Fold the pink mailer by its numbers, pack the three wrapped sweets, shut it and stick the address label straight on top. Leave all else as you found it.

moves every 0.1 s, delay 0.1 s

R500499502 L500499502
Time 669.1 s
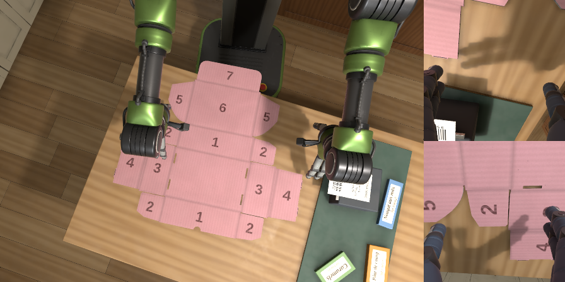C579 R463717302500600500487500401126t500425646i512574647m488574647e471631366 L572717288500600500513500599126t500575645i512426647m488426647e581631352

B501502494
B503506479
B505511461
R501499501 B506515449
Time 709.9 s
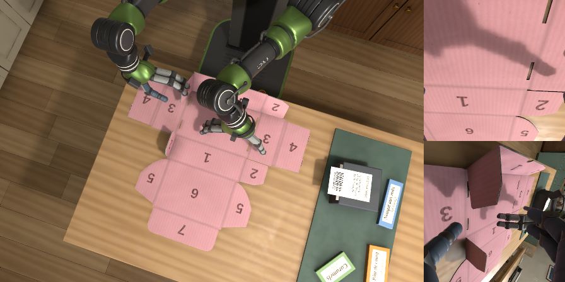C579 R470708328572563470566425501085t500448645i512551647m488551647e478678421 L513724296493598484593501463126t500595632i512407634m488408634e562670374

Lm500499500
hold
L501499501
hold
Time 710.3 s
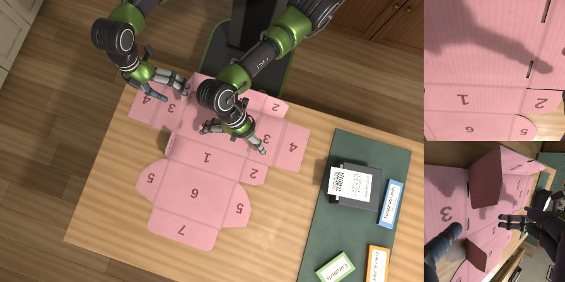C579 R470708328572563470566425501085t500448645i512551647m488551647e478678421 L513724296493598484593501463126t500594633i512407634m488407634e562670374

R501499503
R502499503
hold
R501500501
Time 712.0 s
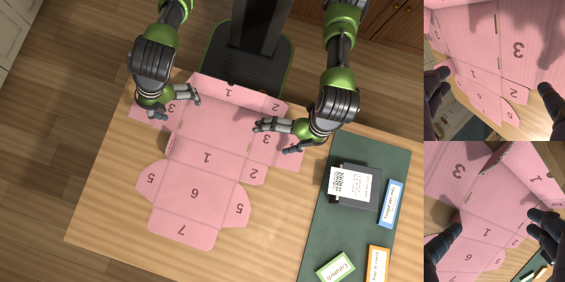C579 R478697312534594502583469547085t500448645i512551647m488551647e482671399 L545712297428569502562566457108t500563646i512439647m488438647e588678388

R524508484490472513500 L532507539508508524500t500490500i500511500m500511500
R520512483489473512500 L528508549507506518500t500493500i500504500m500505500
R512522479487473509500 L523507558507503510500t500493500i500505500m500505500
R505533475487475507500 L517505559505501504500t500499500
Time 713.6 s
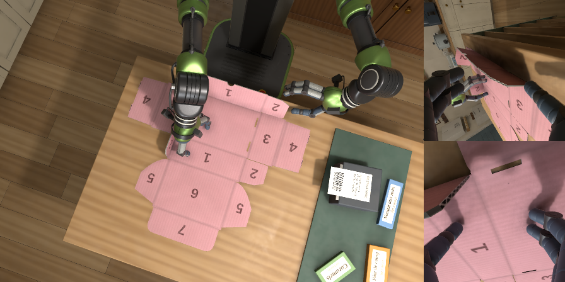C579 R485729299515599492551499586085t500449645i512553645m488551647e485673404 L558715324414548515540584463080t500549646i512452647m488452647e590679407

hold
hold
Rt500497500i500496503
Rt500496500 L499500498
L498501497
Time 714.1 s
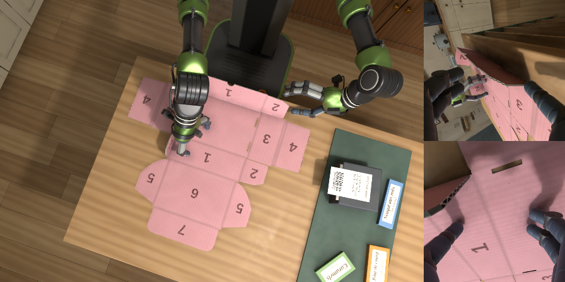C579 R485728299515599493551498586085t500449646i512552646m488551646e485673404 L558715324414548515540584463080t500549646i512452647m488452647e590679407

R500514503i500496503
Rt500496500
hold
Rt500495500i500496502
hold
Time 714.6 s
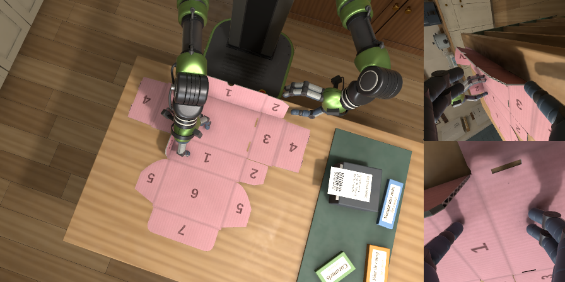C579 R485728299516599493551498586085t500449646i512552647m488551647e485673403 L557715324414548515540584463080t500549646i512452647m488452647e590679407

Ri500495502 L493502503
L478507511
Rt500495500 L466508508
L466501486
Rt500495500 L467493466
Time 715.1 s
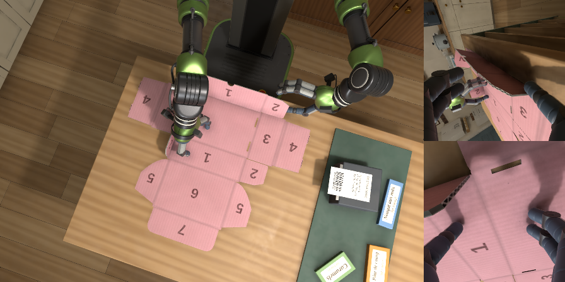C579 R485728299516599493551498586085t500448646i512551647m488551647e485673403 L550717326414548515540584463080t500549646i512452647m488452647e591679409

Rt500495500 L460487465
L450488481
L445493501
L449500517
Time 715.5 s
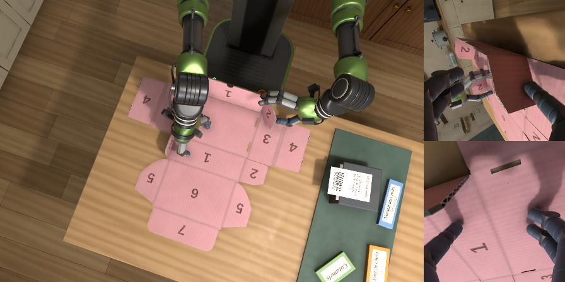C579 R485728299516599494550498586086t500448646i512552647m488551647e485673404 L535713316414548515540584463080t500550646i512452647m488452647e590679399

L463508528
L478511529
Ri500495501 L490509519
L499501502t500499500
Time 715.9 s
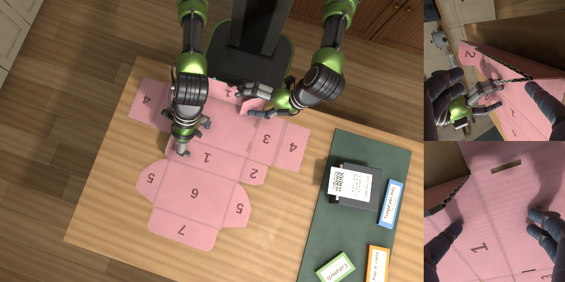C579 R485728299516599493550498586086t500448646i512551647m488551647e485673403 L523715326414548515540583462080t500550646i512452647m488452647e591679405

L510492481
L522486467
L536486466
L543492468500500499500
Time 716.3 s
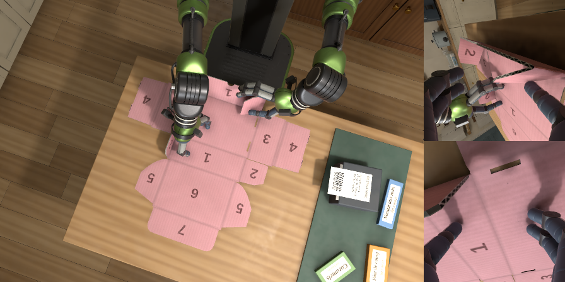C579 R486728299516599493551498586086t500448646i512551646m488551647e485673404 L527712319413548515540584462080t500549646i512452647m488452647e590679399

L541499465501500498500
Ri500495502 L533505457501499497500
Rt500495499 L522509450502499495500
L512511447502499494500
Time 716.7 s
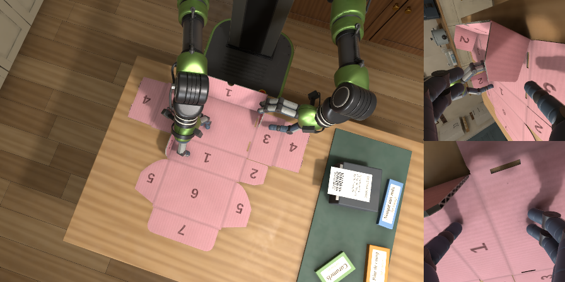C579 R486728299516599493551498586086t500448646i512551646m488551647e485673404 L541712306414549515542583463080t500549646i512452647m488452647e589678387

L502511446502499494500
L495510449502499493500
Rt500496500 L490508453502499493500
L487507457502499493500
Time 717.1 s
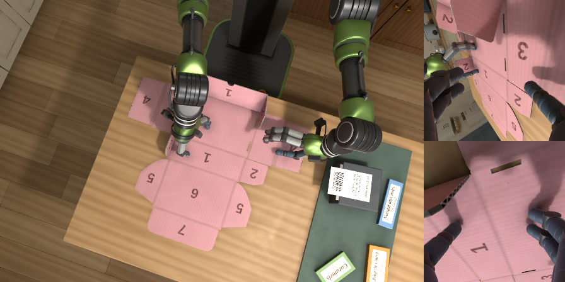C579 R485728299516599494550498586087t500447645i512552646m488551646e485673403 L543716287418555516548581466080t500549646i512452647m488452647e587672368

Ri500494502 L486506459502498494500
Rt500497500 L488505465502498494500
L492503478
Rt500497501
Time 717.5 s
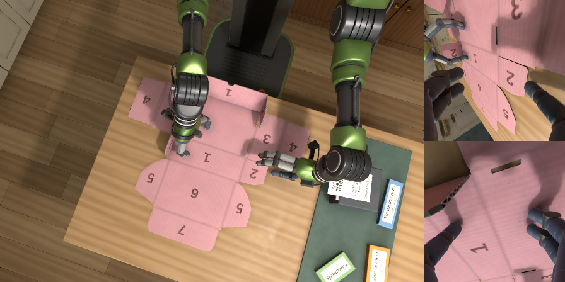C579 R485728299516599494550498586087t500447645i512552646m488551646e485673403 L539718275421560516553579469080t500549646i512452647m488452647e584666356

L499501498
L499500499500500500500
Ri500493502
hold
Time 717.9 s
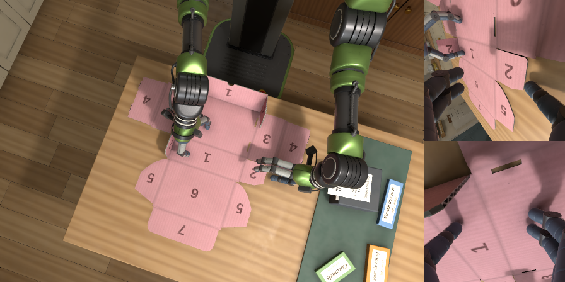C579 R485728299516599493551498586087t500447646i512552646m488551647e485673404 L538718272422561516555578470080t500549646i512452647m488452647e583665353

Ri500493502
hold
Rt500497500i500492503
L498503501
L495507501
L492508502
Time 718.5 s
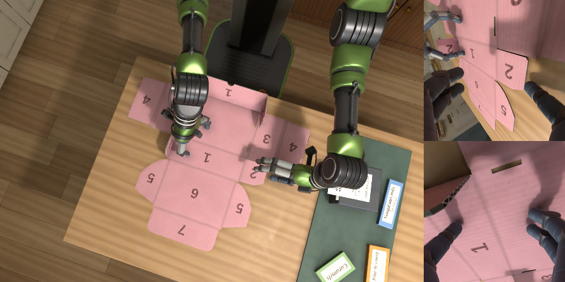C579 R485728299516599494550498586086t500448646i512552647m488551647e485673403 L537719272422561517555578470080t500549646i512452647m488452647e583665353

Ri500491502 L490506503
L489503503
L489501503
Ri500491501 L492501502t500501500
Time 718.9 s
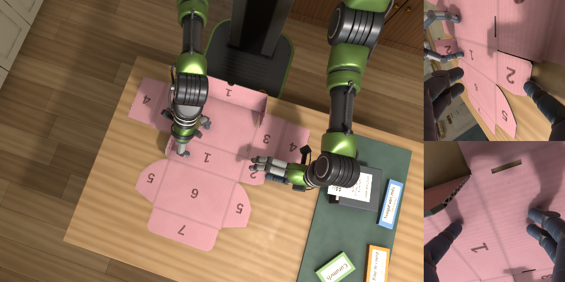C579 R485728299516599494550497586087t500447646i512552647m488551647e485673403 L534720273423561516555578470079t500549645i512452647m488452647e582665354

hold
hold
Rt500498500 L496502501
L496501501
Rt500499500 L496500501
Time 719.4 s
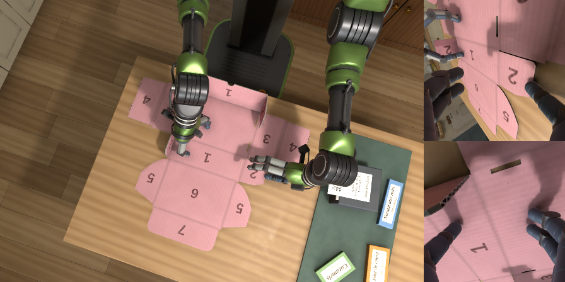C579 R486728299515599493550498586087t500447646i512551646m488551646e485673404 L534720274423562516556577469081t500550645i512452647m488452647e582665354

L496499501
L497498501t500498501
Rt500499500i500491502 L497498501t500497501
L497497501t500495501
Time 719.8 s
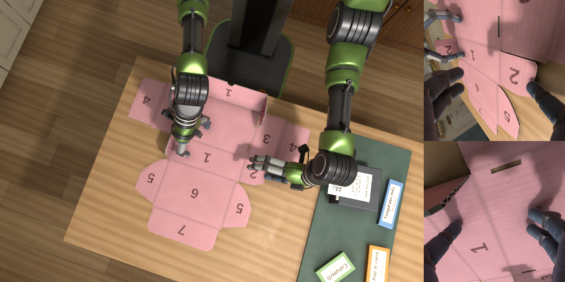C579 R485728299516599493550498586087t500447645i512552646m488551647e485673404 L534719274423562516555577469083t500553645i512452647m488452647e582665355

Rt500499500 L497497500
Ri500490502 L496496501t500493500
L496494501t500493500
L495492501t500492500
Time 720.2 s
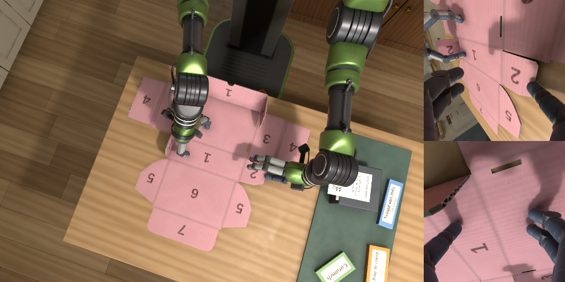C579 R485728299516599494550498586087t500447645i512552646m488551647e485673403 L534718274423562516556577470083t500553646i512452647m488452647e582665355

L494489502501501504500
Rt500500501 L493486502502501506500t500492501
Ri500489502 L490481503504502510500
L486477505505502513500t500491501
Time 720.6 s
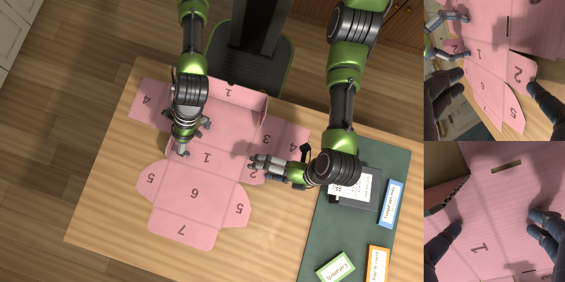C579 R485728299515599494550498586087t500447645i512552646m488551647e485673403 L533714274421559517553579470083t500552645i512452647m488452647e582665354

L476475508505502513500t500490501
L465478512504502510500t500489501
L456488515
Rt500501501 L455498517502501504500t500501500
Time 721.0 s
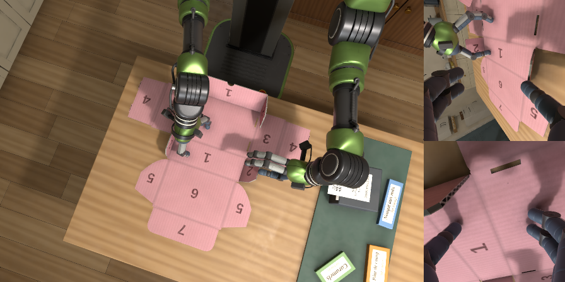C579 R485728299515599493551498586087t500447646i512552646m488551647e485673404 L525704276415549521543586472071t500540646i512452647m488452647e580665354

L458509515t500505500
L461518514t500508500
Ri500488502 L467528511t500510500
L474535509t500512500
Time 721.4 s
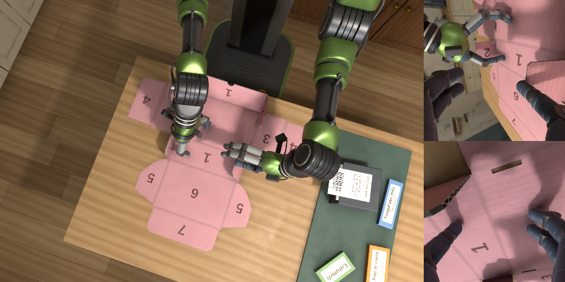C579 R485728299516599493551498586086t500448646i512552646m488551647e485673404 L512706281414547522541587473069t500538646i512452647m488452647e577666356

Ri500488502 L483528505t500510499
L492516503t500507499
Ri500487502 Lt500505499
Rt500500499
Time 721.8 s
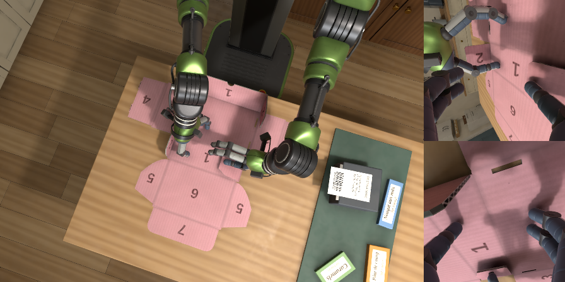C579 R485728299516599493551498586086t500448646i512552647m488551647e485673404 L505716284414546522540587473082t500551645i512452647m488452647e574666357

Lt500502500
R500514503t500497500i500490502m500504500 L500500499500500499500t500498501i500502500m500502500
R500505503t500496500i500491502 L508497491501499491500t500488501i500510500m500511500
R501494504t500496501 L519494481503498480500t500487501i500512500m500512500
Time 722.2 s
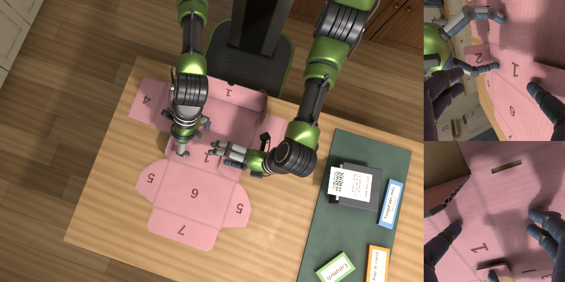C579 R485728299516599494550497586087t500447645i512552647m488552647e485673403 L505716283415547522541587473081t500551645i512453647m488453647e574665356

R506490511499501501500t500496500i500493502 L524493477504498472500t500488500i500512500m500512500
R514489521500502503500i500497501 L522495479505499469500t500489500i500512500m500512500
R522492533501503505500t500501500i500507499 L519497485505501468500t500488500i500512500m500512500
R525496537502504505500t500501500i500509498 L517499489504502468500t500498500i500502500m500501500
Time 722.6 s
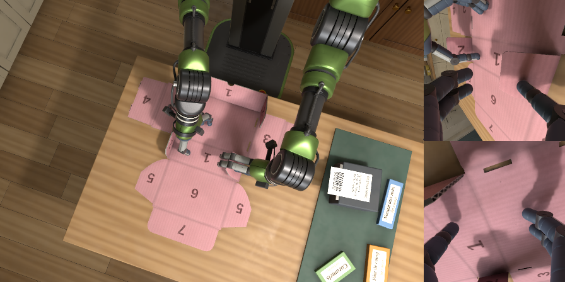C579 R488726303514599494552498586089t500443645i512545649m488554647e487675410 L513715275434571524568570479052t500536646i512467647m488467647e568657346

R522502532502503505500i500509498 L516506491503503469500t500490497i500508498m500507498
R516509522502502503500i500505499 L516513491501503471500t500497500i500502500m500502500
R508515512 L511513494500503479500t500494499i500505499m500505499
R503518505 Lt500488497i500510498m500510498
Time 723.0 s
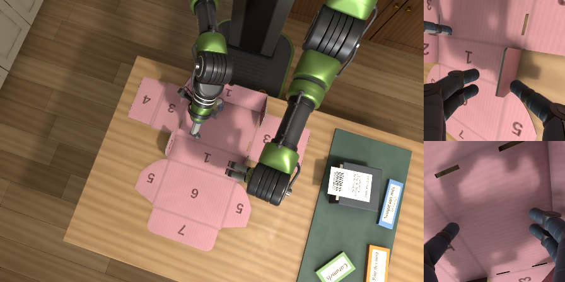C579 R496727313508600496555499584093t500444645i512554647m488554647e489677416 L520718272464589528588542478037t500528645i512473646m488473646e559644336

R501514502500501500500 L502502501t500498500i500501500m500501500
R501512503 L502500502500500499500t500502501m500499501
hold
Lt500503501
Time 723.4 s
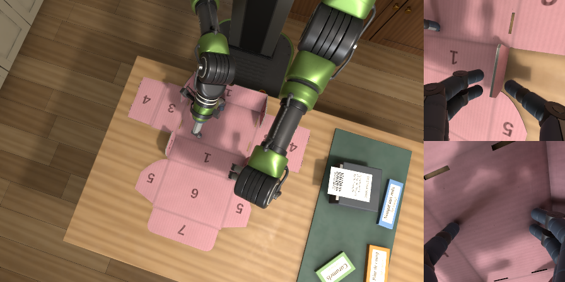C579 R496729314508600496555499584094t500443645i512555645m488554647e489677416 L521719272470591528590537477032t500525645i512476646m488476646e558642336

Rt500501501 L500500499
Lt500498500i500502500m500502500
Rt500501501i500499502 Lt500495500i500504500m500505500
hold
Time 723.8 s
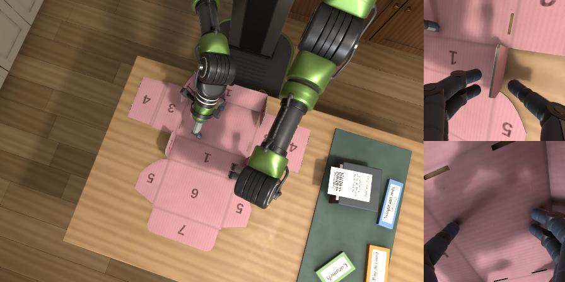C579 R496729314508600496555499584094t500444645i512555645m488554647e489677416 L521719271470591528590537477033t500526645i512476646m488476647e558642335

Lt500495500i500504500m500505500
Ri500499502 Lt500495500i500504500m500505500
Rt500501500i500499502 Lt500495500i500504500m500505500
Ri500498503 Lt500495500i500504500m500505500
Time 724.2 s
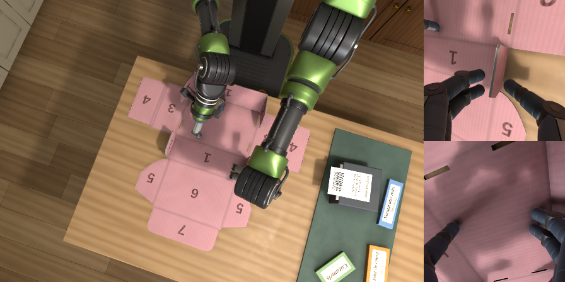C579 R496729314508600496555499584093t500444646i512555646m488554647e489677416 L521719271470591528590537477023t500520645i512480646m488481647e558642335

Lt500495500i500504500m500505500
Rt500502501 Lt500495500i500504500m500505500
Lt500495500i500504500m500505500
Lt500495500i500504500m500505500
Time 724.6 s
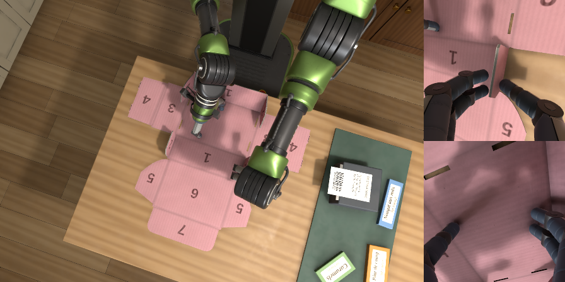C579 R496729314508600497555498584093t500444645i512555647m488554647e489677415 L521719271470591528590537477011t500514645i512485646m488487647e558642335

Lt500495500i500504500m500505500
Lt500495500i500504500m500505500
Lt500497500i500504500m500505500
Lt500501500i500504501m500501500
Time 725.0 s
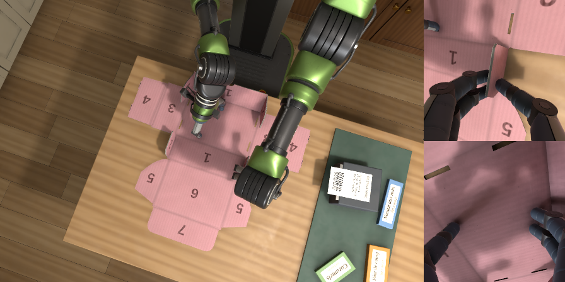C579 R496729314508600497555498584093t500444646i512555647m488554647e489677415 L521719271470591528590537477002t500509646i512489646m488491647e558642335

Ri500497501 Li500504500m500500499
Li500505500
Lt500495498i500502498m500505498
R501512503 Lt500489496i500505497m500509497
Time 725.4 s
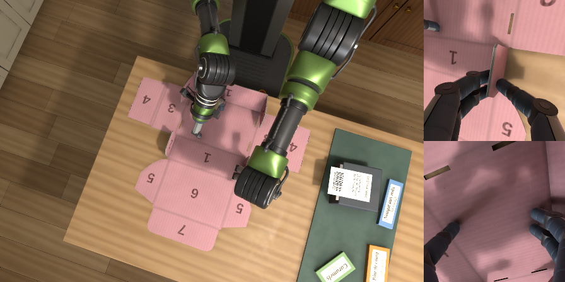C579 R496729314508600496555499584093t500444646i512555647m488554647e489677416 L521719271470591528590537477002t500511646i512492647m488491647e558642335

Lt500485494i500508496m500512496
hold
Rt500502500 L501497503t500487494i500509496m500511495
L502493507501500500500m500512495
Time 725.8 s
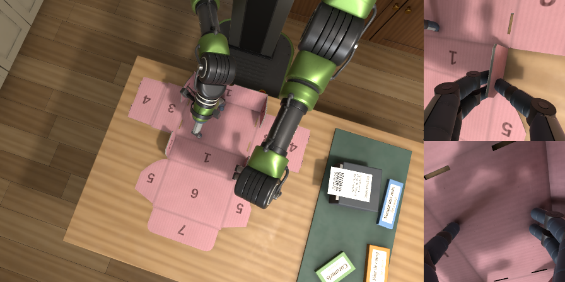C579 R496729314508600496555499584093t500444646i512555646m488554647e489677416 L521719271470591528590536477000t500508645i512492646m488493647e558642336

Ri500496502 L504489513502500500500
L506488518503500499500
L507489522
Rt500501500 L507491525
